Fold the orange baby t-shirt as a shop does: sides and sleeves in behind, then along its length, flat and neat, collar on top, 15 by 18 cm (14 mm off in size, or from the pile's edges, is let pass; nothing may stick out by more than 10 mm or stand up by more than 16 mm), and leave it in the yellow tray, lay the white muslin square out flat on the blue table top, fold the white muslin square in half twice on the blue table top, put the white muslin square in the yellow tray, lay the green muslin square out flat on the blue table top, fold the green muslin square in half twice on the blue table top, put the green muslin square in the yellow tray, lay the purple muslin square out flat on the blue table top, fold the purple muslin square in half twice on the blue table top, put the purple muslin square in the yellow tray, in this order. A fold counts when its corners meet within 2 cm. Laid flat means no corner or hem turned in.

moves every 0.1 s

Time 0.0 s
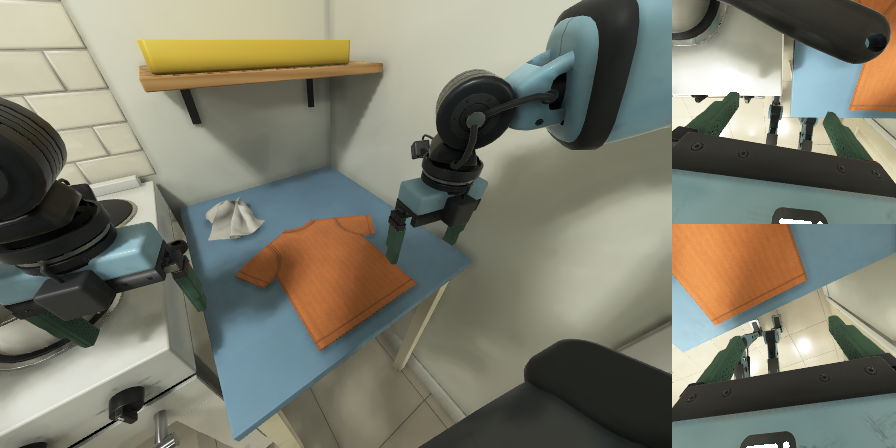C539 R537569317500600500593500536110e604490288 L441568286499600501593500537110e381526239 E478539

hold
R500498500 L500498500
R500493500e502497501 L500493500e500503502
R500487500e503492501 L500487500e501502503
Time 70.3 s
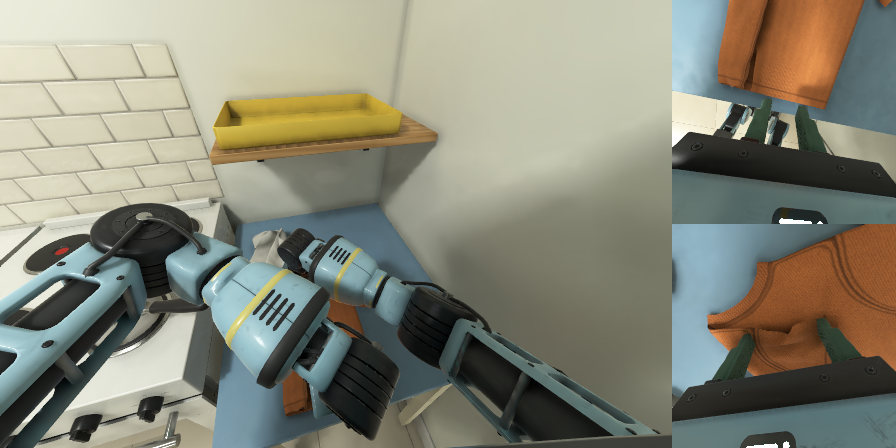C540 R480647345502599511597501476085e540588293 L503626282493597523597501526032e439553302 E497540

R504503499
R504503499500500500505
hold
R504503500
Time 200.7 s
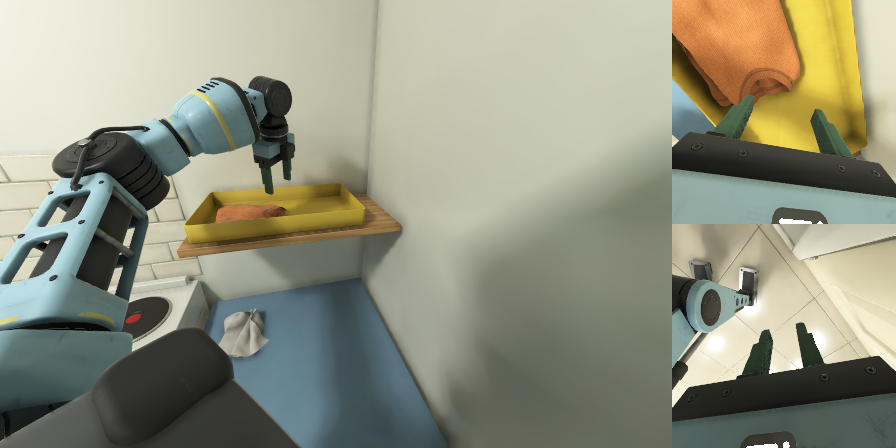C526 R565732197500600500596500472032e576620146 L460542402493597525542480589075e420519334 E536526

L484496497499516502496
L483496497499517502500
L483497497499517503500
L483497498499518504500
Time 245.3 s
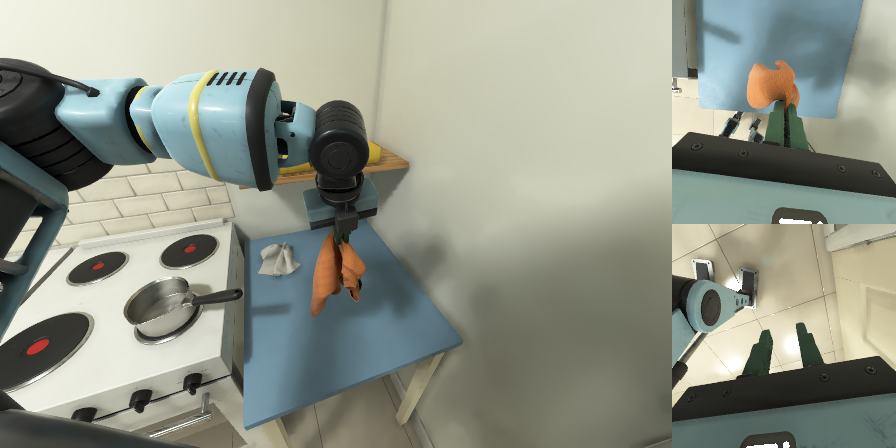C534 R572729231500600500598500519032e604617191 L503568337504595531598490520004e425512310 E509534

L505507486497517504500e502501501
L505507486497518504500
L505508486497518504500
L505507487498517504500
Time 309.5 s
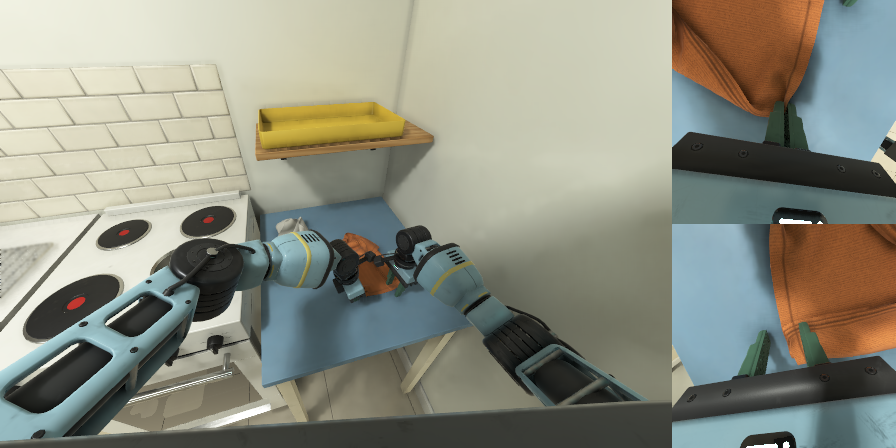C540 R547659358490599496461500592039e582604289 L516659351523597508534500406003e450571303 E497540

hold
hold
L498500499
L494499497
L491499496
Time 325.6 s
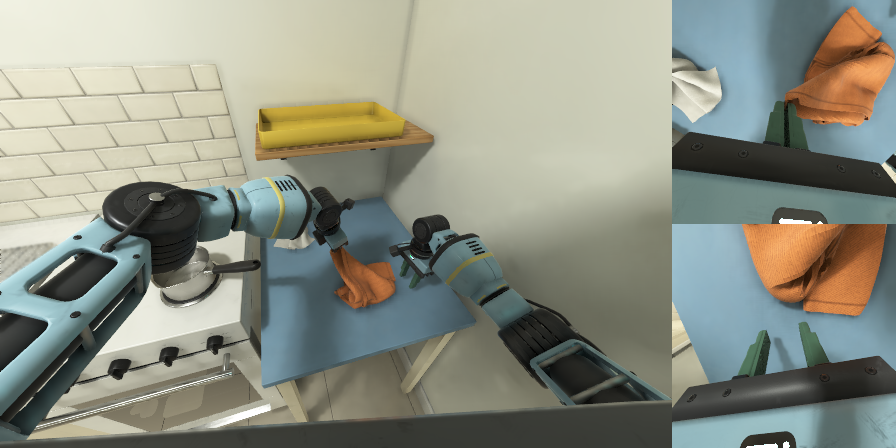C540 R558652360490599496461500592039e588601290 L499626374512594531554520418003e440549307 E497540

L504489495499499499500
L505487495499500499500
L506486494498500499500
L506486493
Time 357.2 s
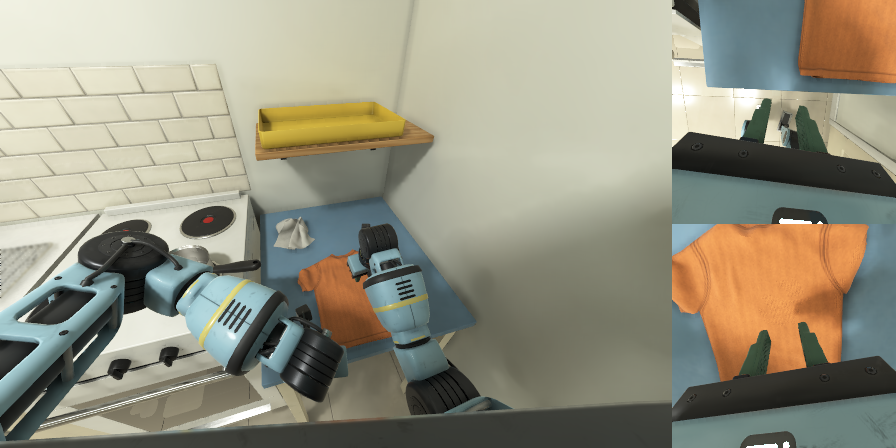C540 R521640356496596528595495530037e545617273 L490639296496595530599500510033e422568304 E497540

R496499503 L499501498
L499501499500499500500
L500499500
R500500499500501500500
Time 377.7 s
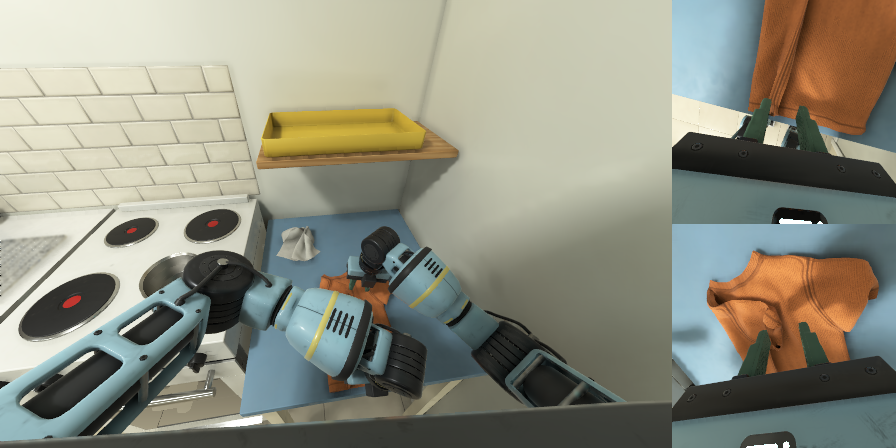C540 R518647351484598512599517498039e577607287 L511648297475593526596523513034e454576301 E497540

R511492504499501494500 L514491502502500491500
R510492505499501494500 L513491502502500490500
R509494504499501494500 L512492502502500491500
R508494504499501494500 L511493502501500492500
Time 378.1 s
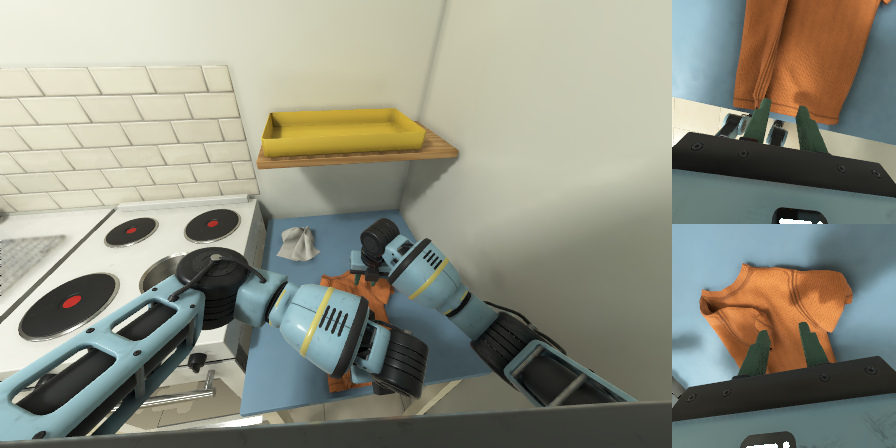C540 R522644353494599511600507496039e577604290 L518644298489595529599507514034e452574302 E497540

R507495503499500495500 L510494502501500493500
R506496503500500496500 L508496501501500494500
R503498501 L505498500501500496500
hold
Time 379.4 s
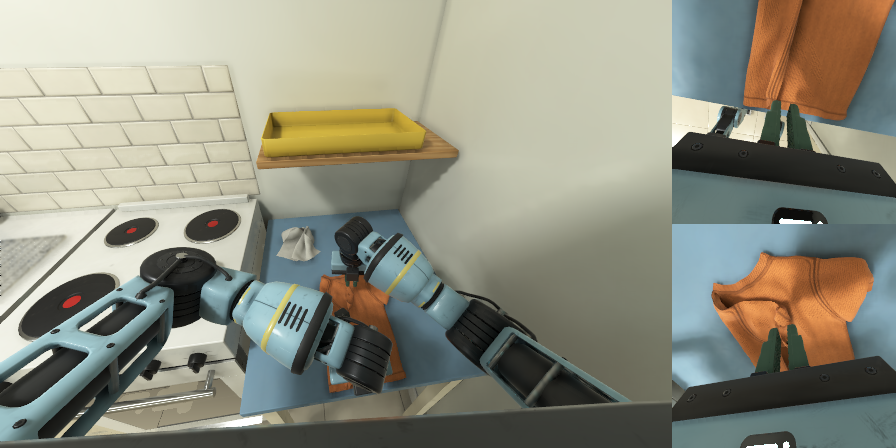C540 R512644352502600508600499494011e566601294 L511644296500597523599497514010e438575303 E497540

R473508497 L478512495495500498500
R478511497500500499500 L481515496496500498500
R484514497500500499500 L485517497
R489516498 L489516498499500500500
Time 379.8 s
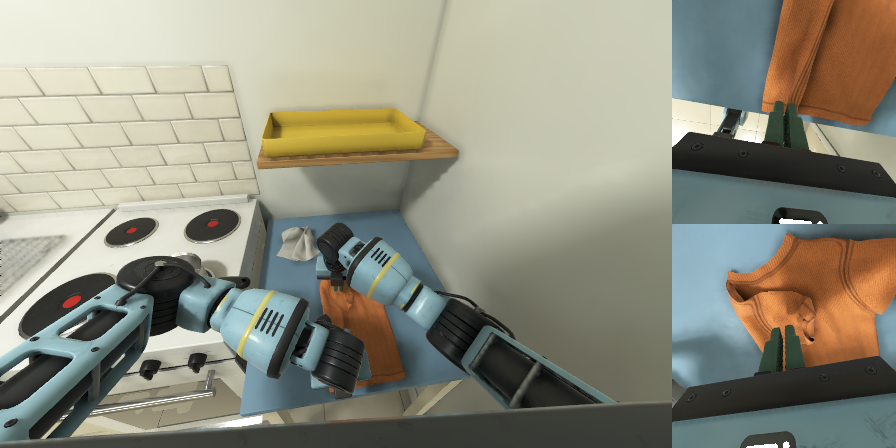C540 R502648351504600507600496493006e556600294 L503650294502598518599495514004e429578301 E497540

R493520499 L492517499e495505497
R496523499 L494519499e498506497
R497521499 L497517499
R499517500 L498514499
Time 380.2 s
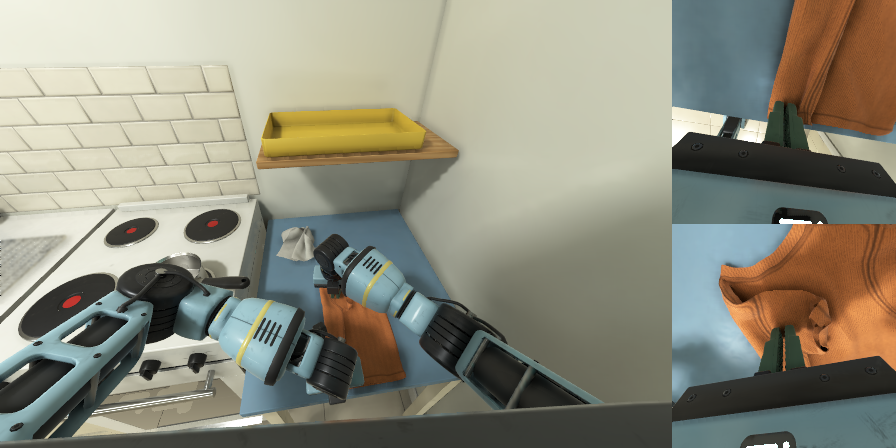C540 R500658350504600507600496493006e553602293 L500658293502598518599495514004e427581300 E497540

R500510500 L500508500
R500504500500500500497
hold
R501501500500501500507
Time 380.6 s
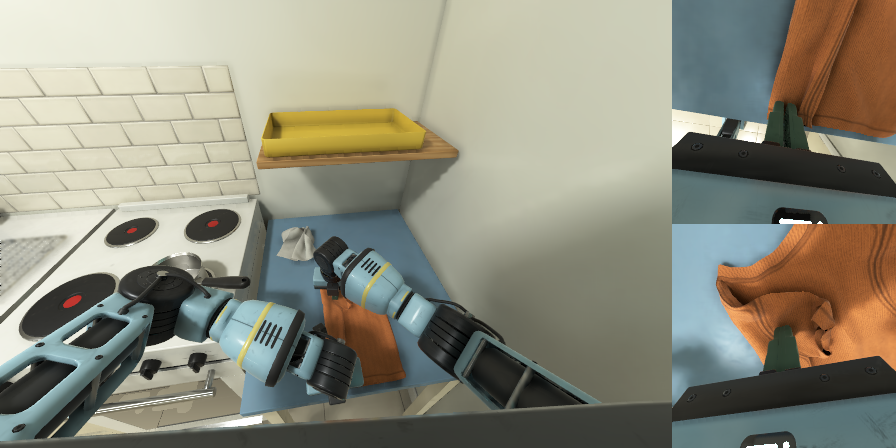C540 R500660351504600507600497493000e552602293 L500659294502598518599495514004e427582299 E497540

hold
hold
hold
hold
R502501500499500500508 L501502501500500500505
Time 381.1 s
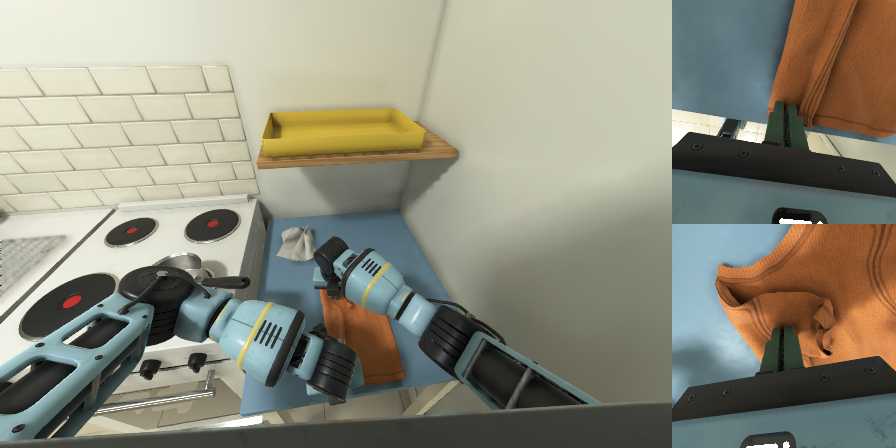C540 R500659351504600507600497492004e553602292 L500659294502598518599495514004e427582299 E497540

R504501500499500500517 L502502501500500500509
R506501499500500500500 L503502500
R506501499500500500510 L503502500500500500507
R507501500 L503501500
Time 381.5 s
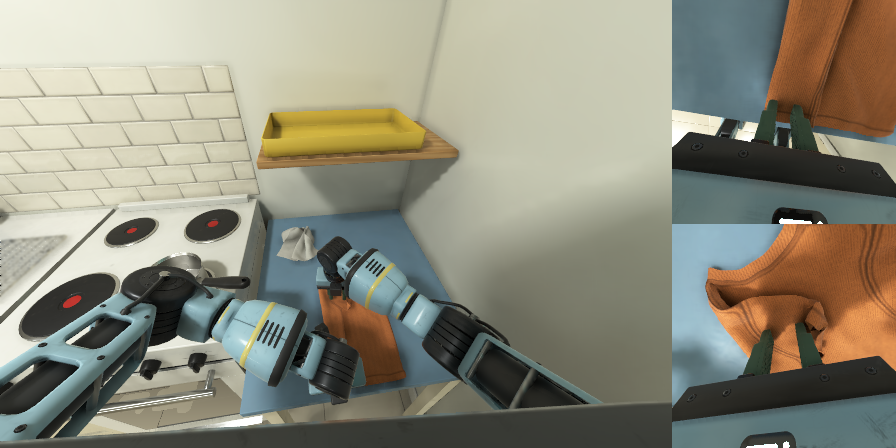C540 R502659350504600507600497492030e554603292 L501659294502598518599495514019e428583299 E497540

R506501500500500500511 L503501500500500500506
R507501500 L504502501
R506501499500500500511 L504502501500500500506
R507501500 L503501501
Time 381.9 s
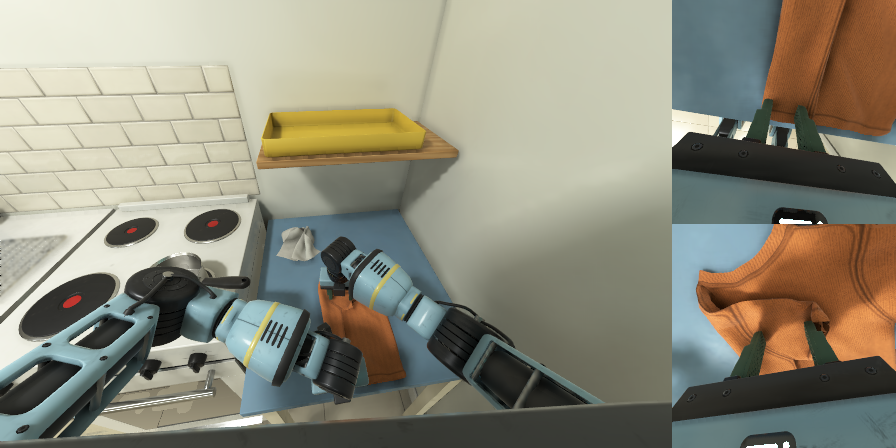C540 R504659350503600507600497493052e557604292 L502659294502598518599495514030e429583299 E497540

R506501500500500500510 L503501501500500500506
R507501500 L504501501
R507501499500500499510 L504501501500500500506
R508501499 L504501500
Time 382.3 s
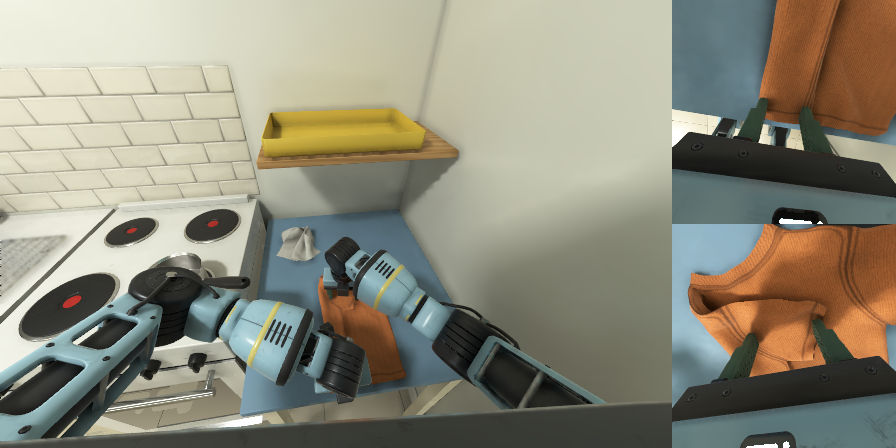C540 R507659350504600507600497493071e559604291 L504659294502598518599495514042e431583299 E497540

R506501499500500500508 L503501500500500500505
R506501500 L503501501
R506501500499500499509 L503501501500500500505
R507501500 L503501501
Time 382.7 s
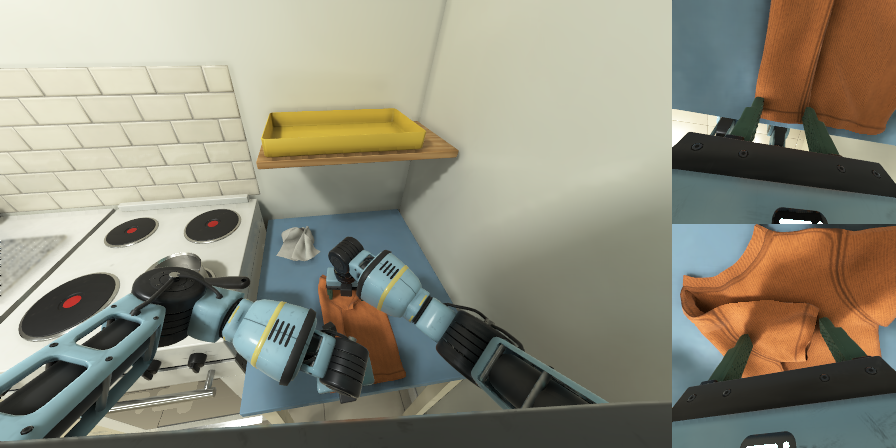C540 R509659350504600507600497493088e561605291 L505659294502598518599495514052e432583299 E497540

R506501500 L503501501
hold
hold
hold
R499501499 L499501500
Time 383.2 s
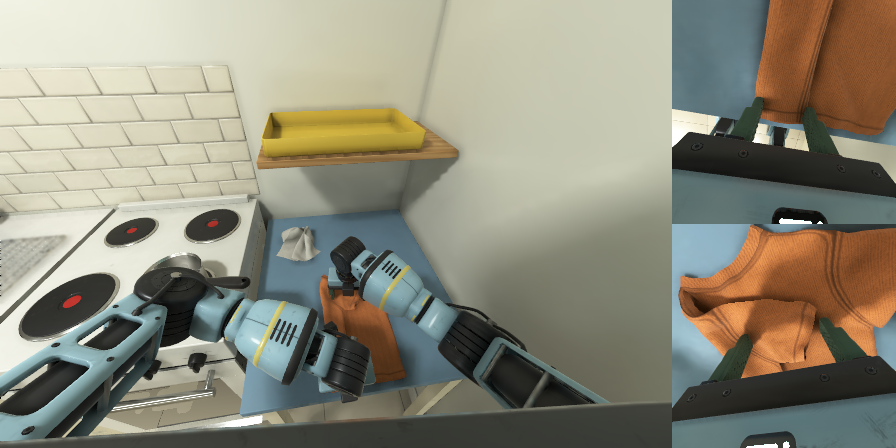C540 R510659350504600507600497493088e562605291 L506659295502598518599495514052e433583299 E497540

R497501499 L497501499
R494501499 L494501499
R493501499 L492501499
R492501499 L492501499
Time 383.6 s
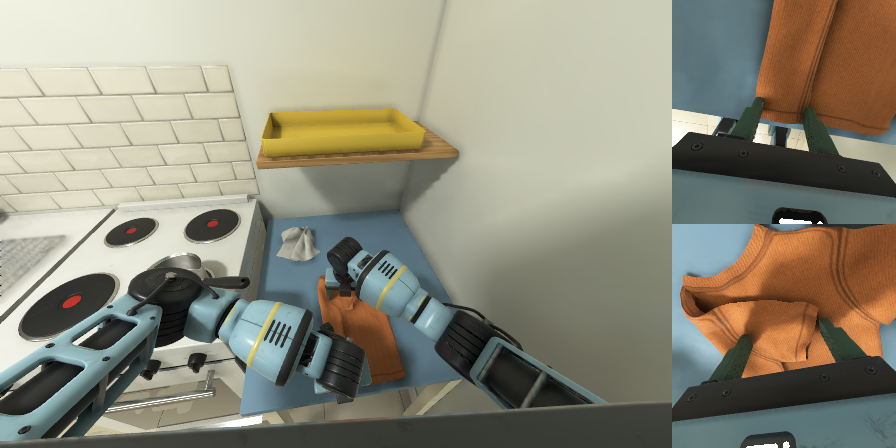C540 R508659350504600507600497493088e560605291 L503659294502598518599495514052e430583299 E497540

R492501499 L492501499e495497501
R493501499 L493501499
R495501499 L495501500
L497501500
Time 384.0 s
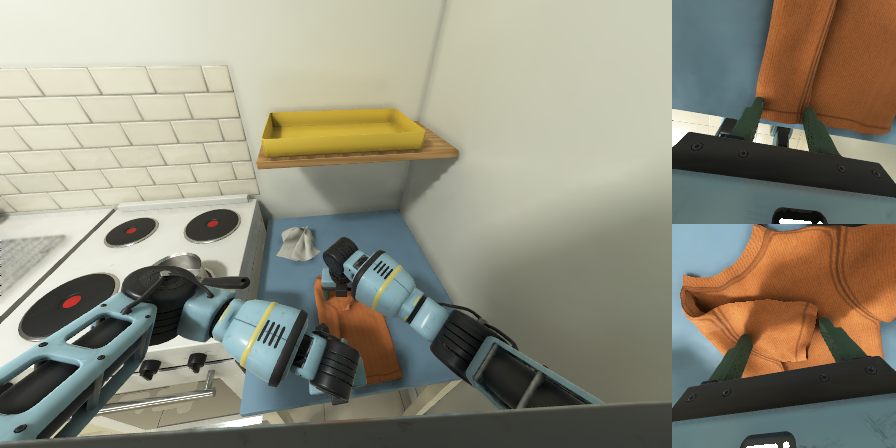C540 R505659349504600507600497493088e558604291 L501659294502598518599495514052e428582299 E497540

hold
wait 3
R499499499 L499499500
R500496499 L499497500
R500494500 L499495500
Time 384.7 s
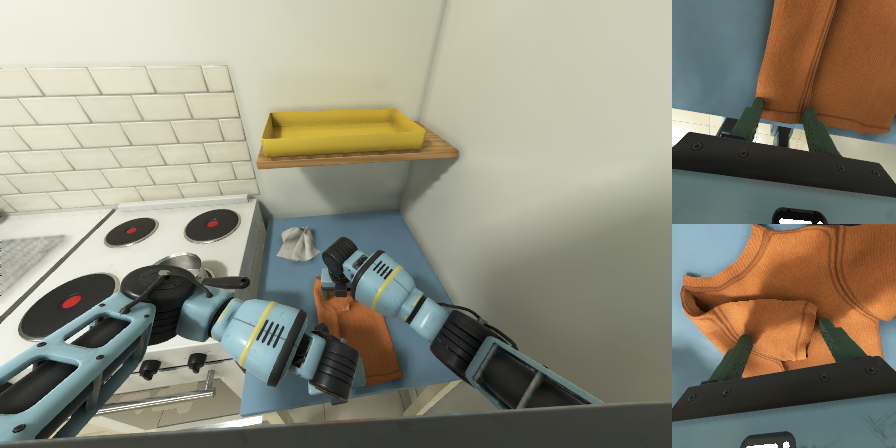C540 R505658349504600507600496493088e558604291 L501659294502598518599495514052e428582299 E497540

R500492501500500500497 L500493500500500500497
R500491500 L501492500
R500491500500500500497 L501492500
R500491500 L500492500
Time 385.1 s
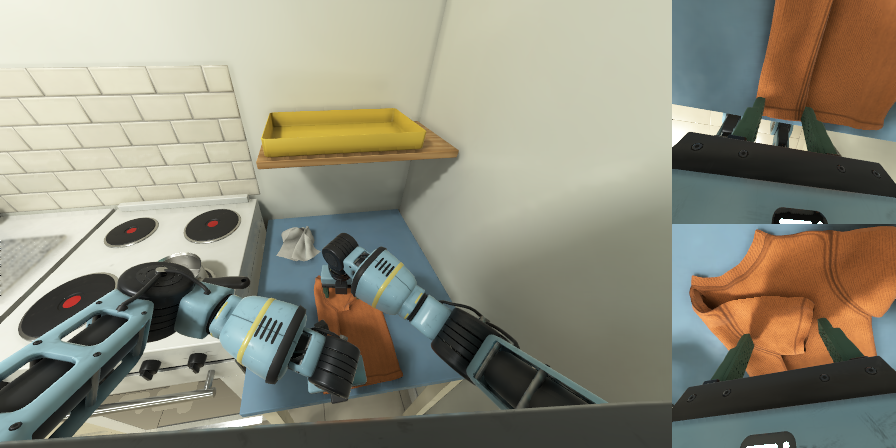C540 R505655349504600507600496493084e559604292 L501655294502598518599495514049e428581300 E497540

R501491501500500500493 L500491501
R505490503499501500500 L505491502501500501500
R509489506498503501487 L512491503502500501493
R517489509497504502500e511492507 L522490505503500502500e526494504
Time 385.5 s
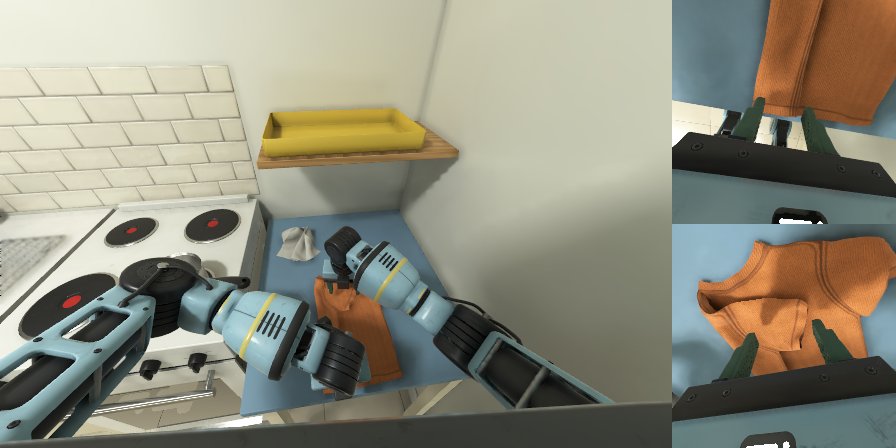C540 R508650350504600506600497491065e560602293 L503651294502598519599496514049e430579301 E497540

R524490512496505502489 L529490507505500503488e535494504
R529491514496506502500 L533491508505500504500e540496501
R529494514496505502494 L533493507504500503500e538498498
R527496512497503501500 L530495506503500502500e532498497
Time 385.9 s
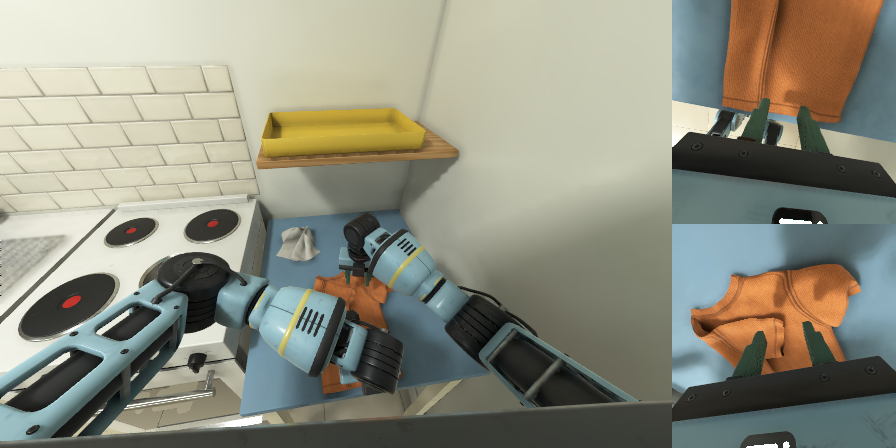C540 R519646356501600500599499483048e566599296 L516648298497597526599500514037e446577302 E497540

R524498508499501501496 L526499504e526500496
R522501505500501500500 L522502503501500500500
R520502505500500500497 L519503503501500499497
R518504504 L517505502
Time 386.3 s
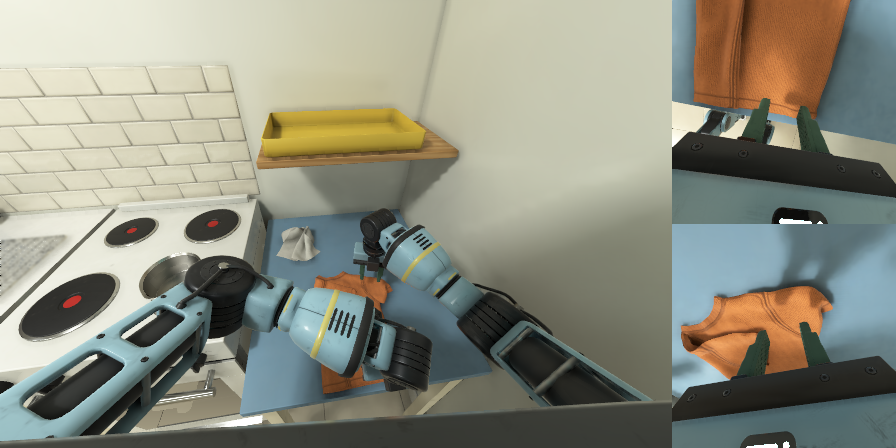C540 R528646359500600499598500482041e571598296 L526648299496596527599500514034e455578300 E497540

R517505504 L515507502500500500500
R515506503 L514508501
R514506503 L512508501
R513506502 L510508501
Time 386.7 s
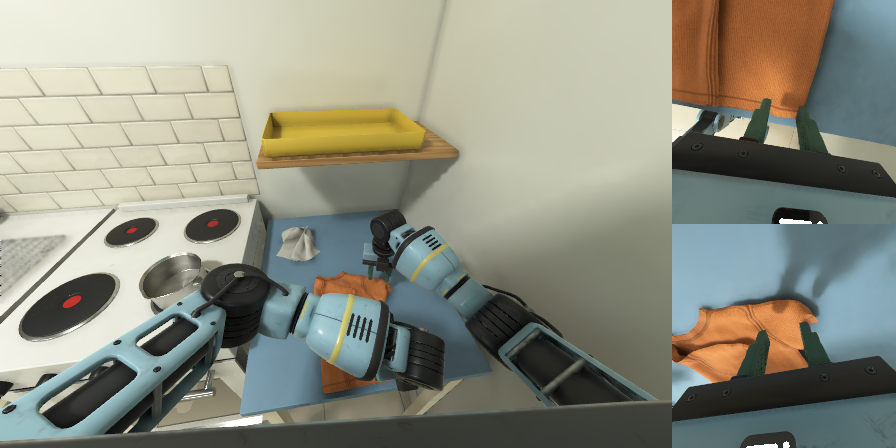C540 R535649360500600498598500483041e575598295 L532651300496596527599500514034e461580297 E497540

R511506502500501500497 L509508501
R508506501 L507508501
R507506501 L505507501
hold
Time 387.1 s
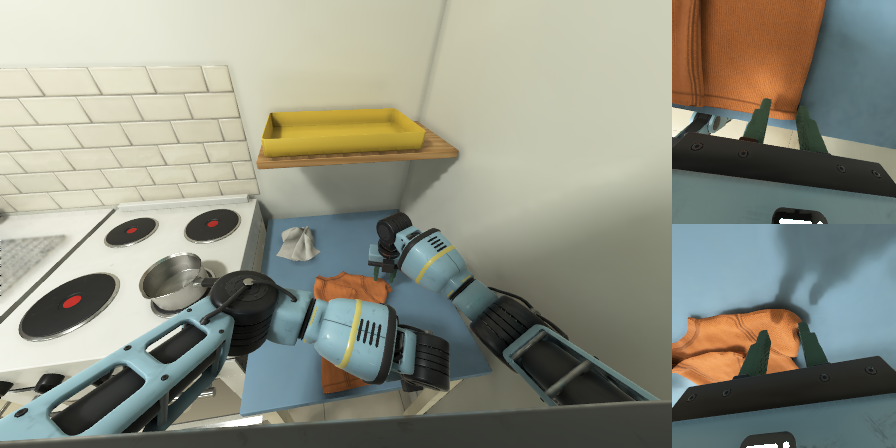C540 R539651361500600498598500482038e577599295 L535654300496596527599500514034e464582295 E497540

L501501500
R500500500
hold
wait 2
R501500500500495500500 L501500500499500500500
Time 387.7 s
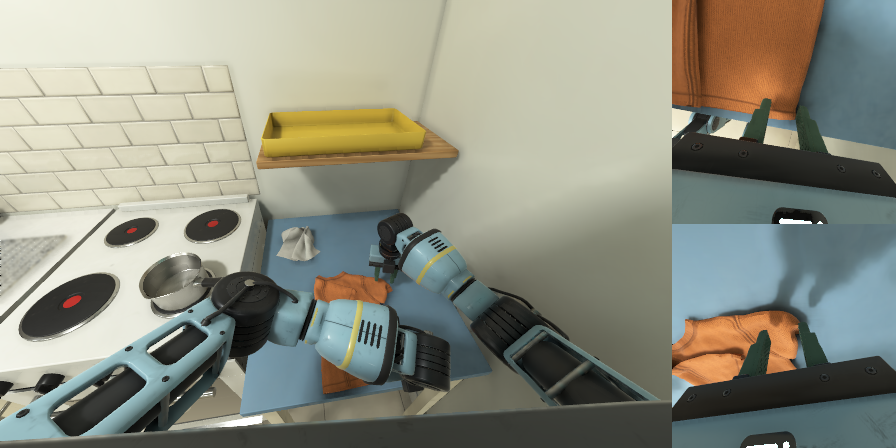C540 R539651361500600498598500482038e577599295 L536655300496596527599500514034e464582295 E497540

R501500501499490500500 L501500501
R502500502499487500500 L502501502498500499500
R502500501499486500500 L502501502497500499500
R502500501499484501500 L501501502497500500500
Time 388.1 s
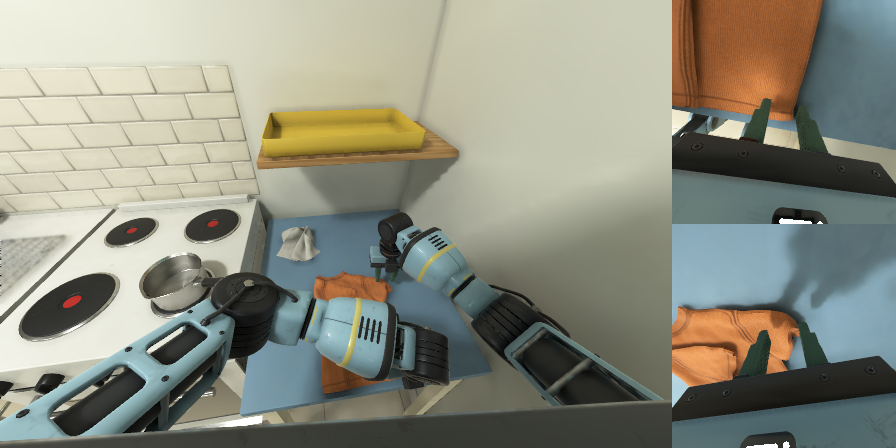C540 R540652361501600497600499499038e577598295 L536655301497597524599500514034e464582295 E497540

R502500501499483501500 L502501502497500500500
R502501501499484501500 L502502502497500499500
R502502501499484500500 L502502502
R502502501500485500500 L501502502498500499500
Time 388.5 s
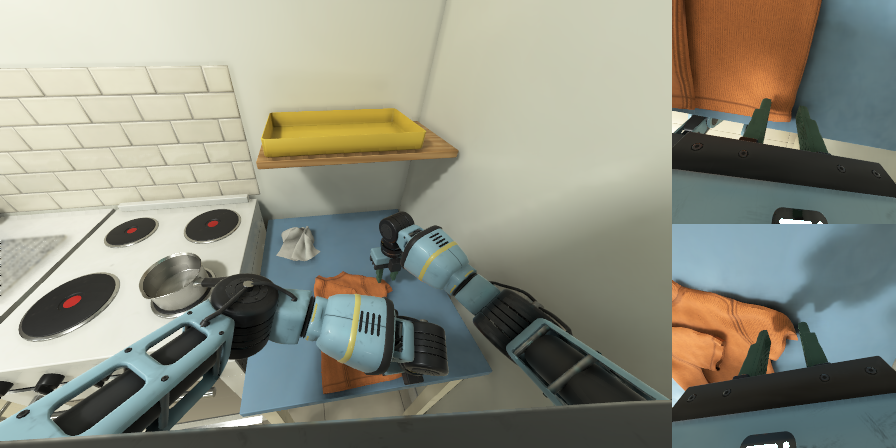C540 R541652362500600496597501524038e578596296 L537656302497598521599500514034e464583295 E497540

R502502501500487501500 L502502501498500499500e501498501
R502502501499490501500 L501503501
R501503501499492500500 L501503501499500500500
R500503501500494500500 L501503501
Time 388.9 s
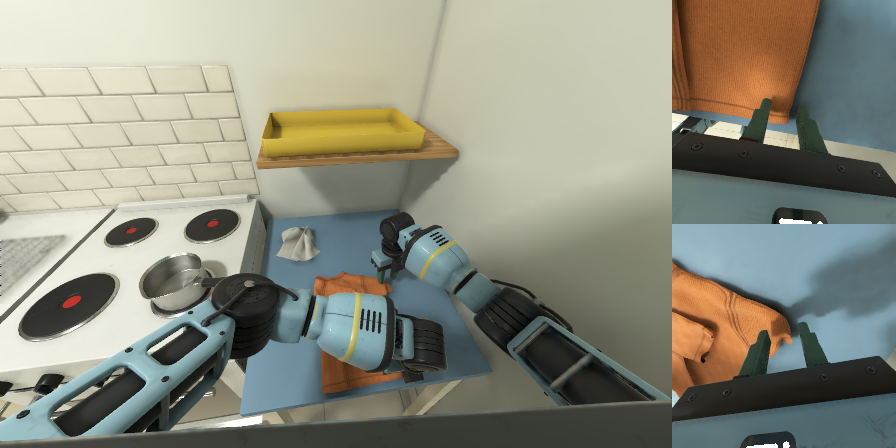C540 R542653362500600495592502539038e578595297 L537657302498598519599499514034e464582295 E497540

R500504500500495500500 L501503500
R501504500 L500503500
R500506500 L500504500
R500510500 L500504500
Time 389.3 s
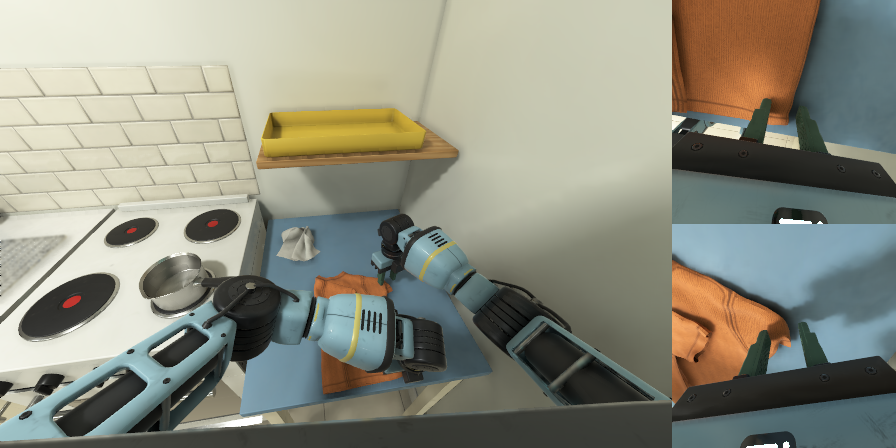C540 R542655362501600495590502543038e578595297 L538658303498598518599499514034e465583294 E497540

R500513500 L500503500
R500508500
hold
R501500500
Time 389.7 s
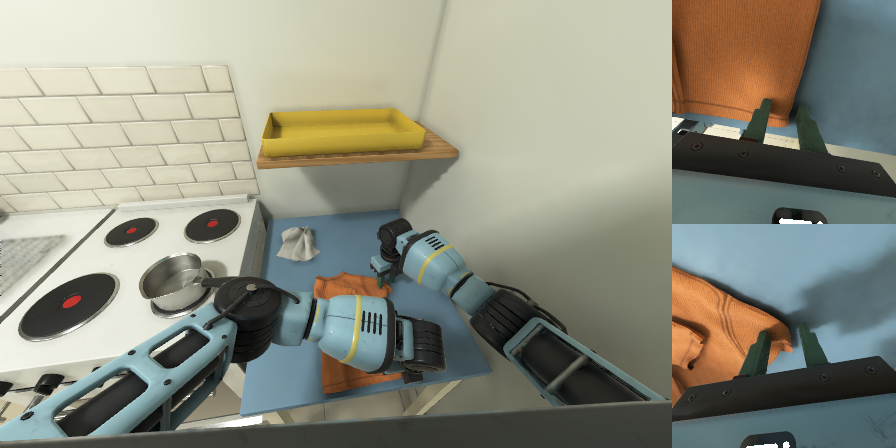C540 R542658362501600495590502543038e576596297 L538659302498598518599499514034e465583294 E497540

hold
hold
hold
R500501500 L500501500
R500502500 L500502500
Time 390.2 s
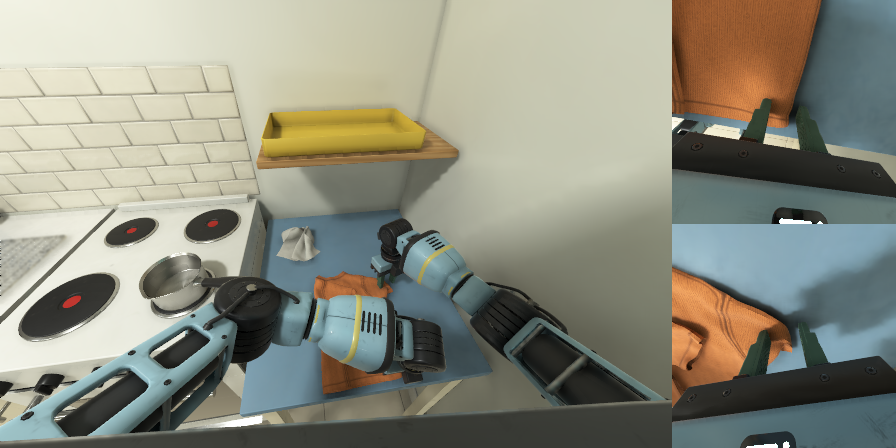C540 R542658362501600495590502543038e577596297 L538659303498598518599499514034e465584294 E497540

R500504500 L500502500
R500504500 L500502500
R499504500 L500503500
R499503500
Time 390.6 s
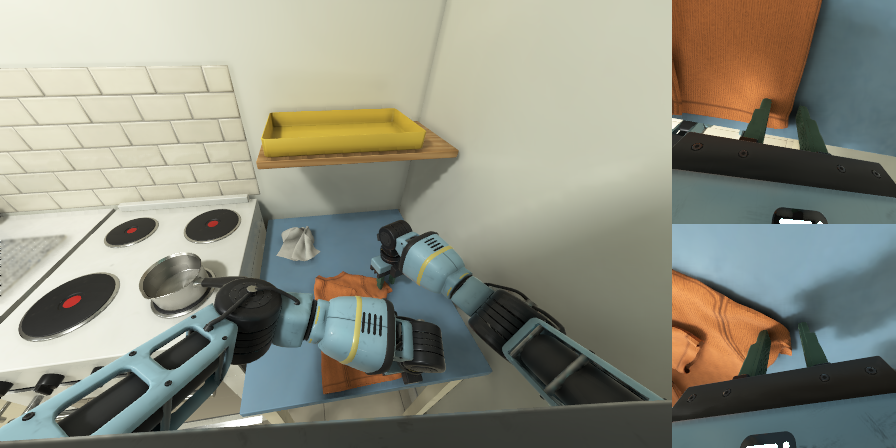C540 R542660362501600495590502543037e576596297 L538660303498598518599499514034e465584294 E497540

hold
L500502500
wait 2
R499502499500500500493 L499502500500500500496
R498502499500500500488 L498502500500500500491
